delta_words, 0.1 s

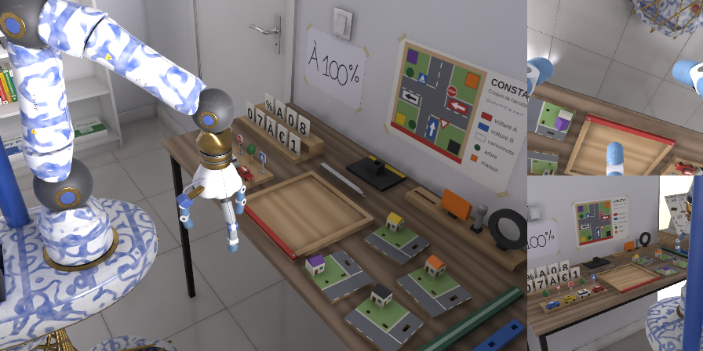R -85 617 714, 0 100 0, -43 0 90, 111, tips 0 -66 147, 54 31 147, -54 31 147. Base. Camera 827, 0 57 82, 100 0 0

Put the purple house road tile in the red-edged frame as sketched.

R right 16 down 41 away 21 cw 1 close 18t500507500i490494500m510494500
